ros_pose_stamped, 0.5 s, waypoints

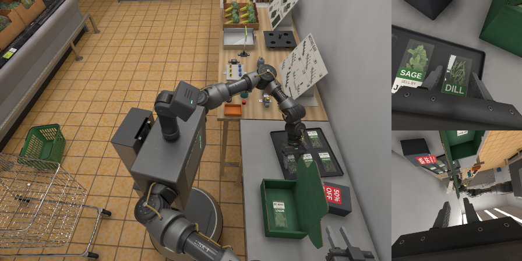R 647 -154 1175, -21 92 -34, -98 -22 0, 32. L 582 248 870, 20 -49 -85, -92 -39 1, 66. Base. Camera 319 -451 1961, -22 57 -79, 96 29 -5
right_pose: {position: {x: 0.6468, y: -0.1536, z: 1.1748}, orientation: {x: -0.640, y: 0.512, z: 0.447, w: 0.358}}
right_gripper: {position: 0.0319}
left_pose: {position: {x: 0.5815, y: 0.2480, z: 0.8704}, orientation: {x: 0.800, y: -0.531, z: 0.230, w: 0.157}}
left_gripper: {position: 0.0661}
base: {forward: 0.0000, left: 0.0000, turn_left: 0.000}

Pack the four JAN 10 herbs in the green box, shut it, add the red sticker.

right_pose: {position: {x: 0.6469, y: -0.1536, z: 1.1748}, orientation: {x: -0.640, y: 0.512, z: 0.447, w: 0.358}}
left_pose: {position: {x: 0.5797, y: 0.2471, z: 0.8981}, orientation: {x: 0.800, y: -0.531, z: 0.230, w: 0.156}}
left_gripper: {position: 0.0513}
